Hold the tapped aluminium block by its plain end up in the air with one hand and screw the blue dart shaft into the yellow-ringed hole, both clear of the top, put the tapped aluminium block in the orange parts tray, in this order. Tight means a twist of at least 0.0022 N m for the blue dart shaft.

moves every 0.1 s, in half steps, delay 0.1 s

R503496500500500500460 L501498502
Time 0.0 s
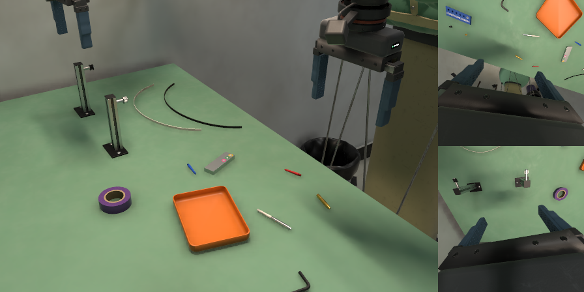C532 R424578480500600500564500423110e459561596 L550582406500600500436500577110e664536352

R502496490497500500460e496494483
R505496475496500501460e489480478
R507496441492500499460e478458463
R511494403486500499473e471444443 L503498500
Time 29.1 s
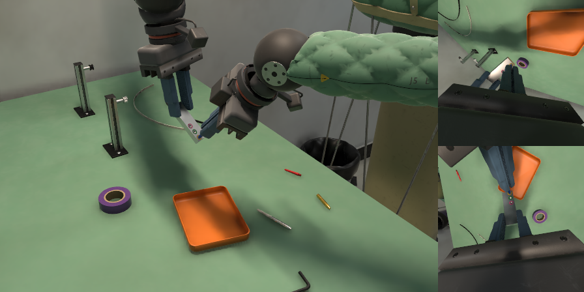C532 R483596431513599491442500418024e449510556 L494601422446575538486537408003e641544355

L500498503500500500510
hold
hold
hold
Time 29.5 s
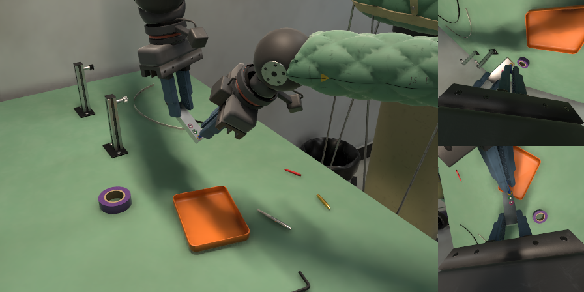C532 R483596431513599491442500418024e449510556 L494601422446575538485536408013e641544355

L503498503502496499500
L503498503522470486500
L501498502546438468500
L501496502560416456500e492520507
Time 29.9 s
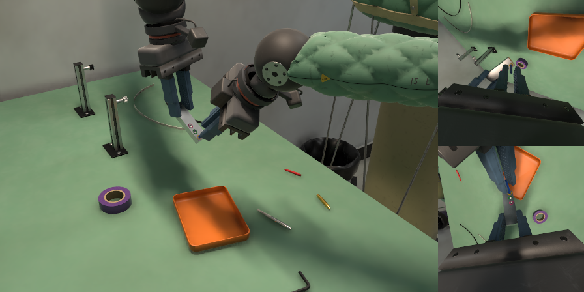C532 R484596431513599491442500418024e449510556 L494601422446575539501546411013e641544355

L500496503561412455500
L500496503563412456500
L501498504564412455500
L503498503564410455500e492522509
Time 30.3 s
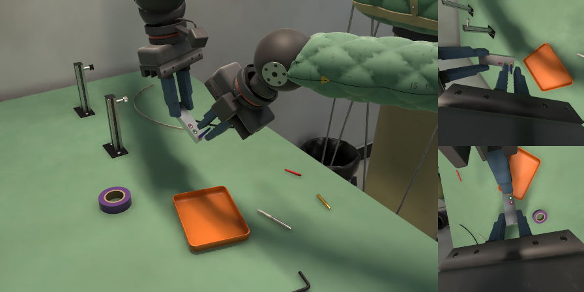C532 R483596431513599491442500418024e449510556 L494601422446575538563566459013e642548356

L503498503564410455500
L501496502564410455500
L500498503566410453500
L500498503563412453500e491524511
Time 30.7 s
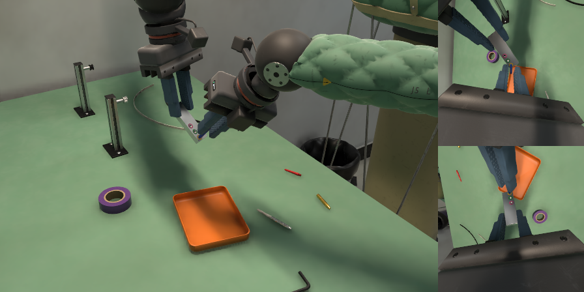C532 R484596431513599491442500418024e449510556 L494601422446575538584543535013e643553358

L500496503566410453500
L500496503564412455500
L503498503564412455500
L501498502563412453500e494524511
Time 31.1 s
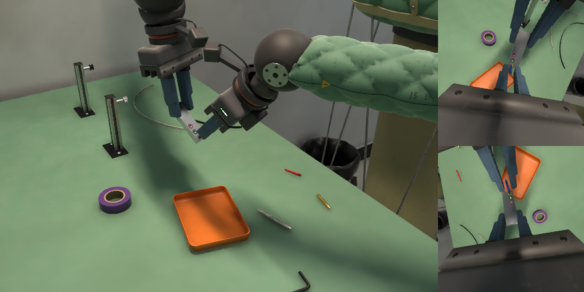C532 R484596431513599491442500418024e449510556 L494601422446575539548490587013e643558360

L501498502563410453500
L500496503564410455500
L503500503564410455500
L501498502564410455500e493528514
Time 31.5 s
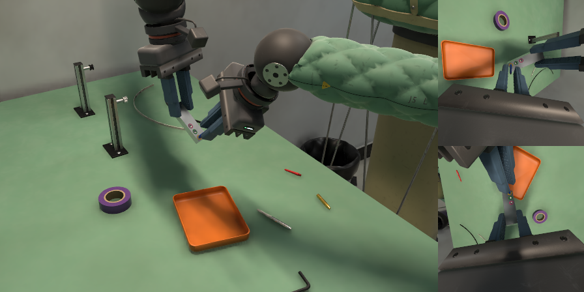C532 R484596431513599491442500418024e449510556 L494601422446575538481444581013e644563362

L500498503566410453500
L501496504566410453500
L501498504564412455500
L501496502564412455487e493530517
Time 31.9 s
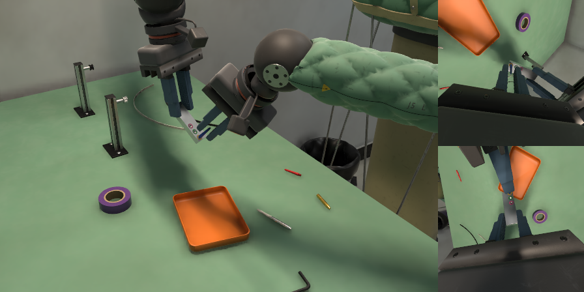C532 R483596431513599491442500418024e449510556 L494601422446575539425436519013e645568364

L501498502543438468500
L501496502521468484500
hold
hold
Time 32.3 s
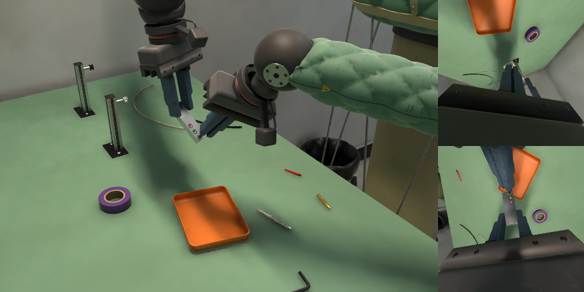C532 R483596431513599491442500418024e449510556 L494601422446575538416452475003e645572366

L501498502482526513500
L500498503457560530500
L500498503439582543500
L501496502436588545500e488472486
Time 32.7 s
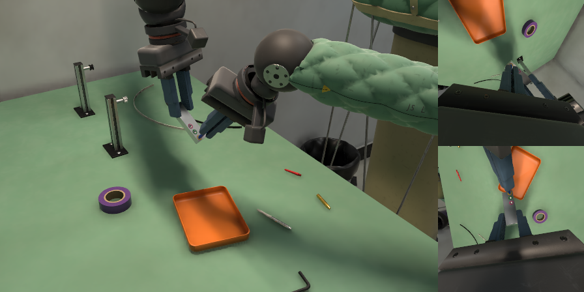C532 R483596432513599491442500418024e449510556 L494601422446575538421439507003e645571366

L503496503436590545500
L501496502436590545500
L501498504434590547500
L501498502434590547500e486474491
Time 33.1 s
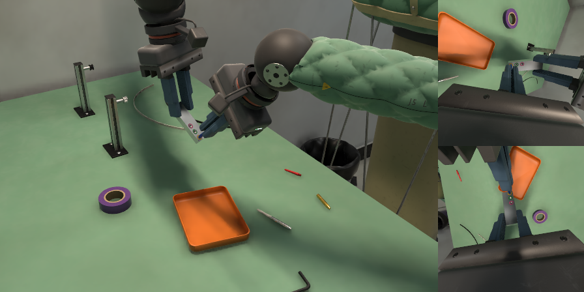C532 R484596431513599491442500418024e449510556 L494601422446575539469440574003e644565363

L501498502434590547500
L501496502436590545500
L501498504437588544500
L500498503434590547500e485478492
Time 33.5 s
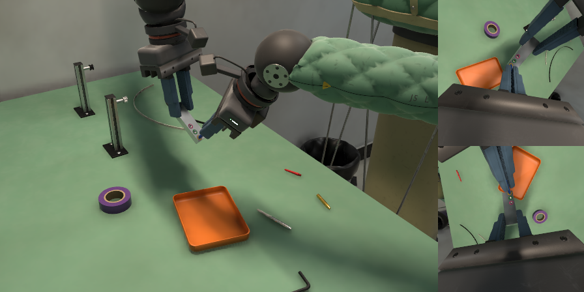C532 R484596431513599491442500418024e449510556 L494601422446575539538480590003e644560360

L501498502434590547500
L501496502434590547500
L503496503434588547500
L501498504436588545500e485480495
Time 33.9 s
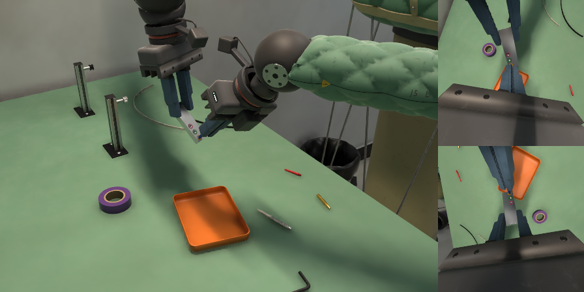C532 R483596431513599491442500418024e449510556 L494601422446575539581535547003e643555358

L500498503434590547500
L500496503434590547500
L501498502434590547500
L501498502436588545500e485482498
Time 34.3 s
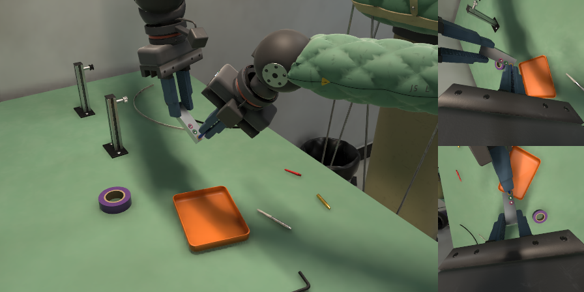C532 R483596431513599491442500418024e449510556 L494601422446575539569566470003e642550357

L501498502436588545500
L501496502434590547500
L501498504436588545500
L500496503451568535500
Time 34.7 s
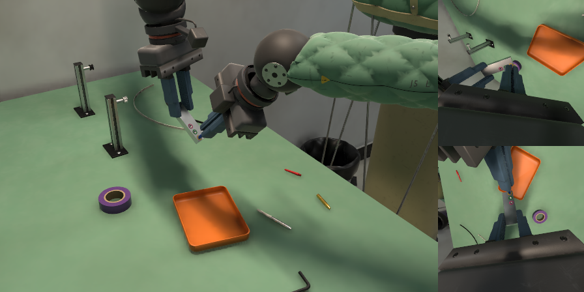C532 R484596431513599491442500418024e449510556 L494601422446575538511551415003e641546356

L500498503476534518500
L501496502
Le487496501
hold
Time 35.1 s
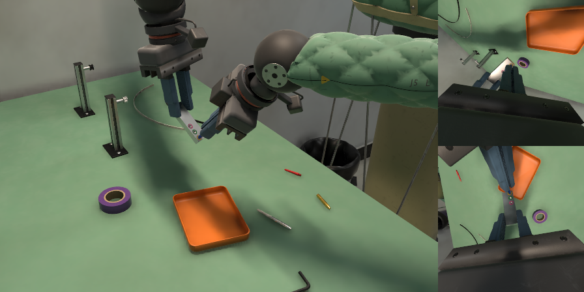C532 R483596431513599491442500418024e449510556 L494601422446575539485537408003e641545355

hold
L501498504500500500510
hold
hold
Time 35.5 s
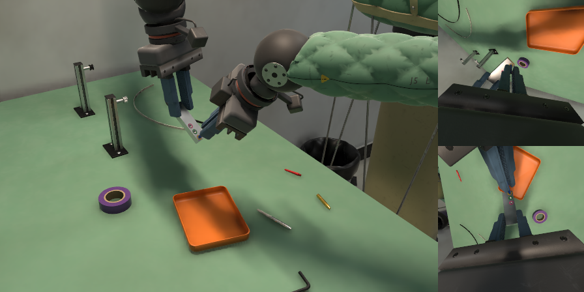C532 R484596431513599491442500418024e449510556 L494601422446575539485537408013e641543355

hold
L501498502500498500500
L501498502516478488500
L501496502540444470500
L501496504557420459500
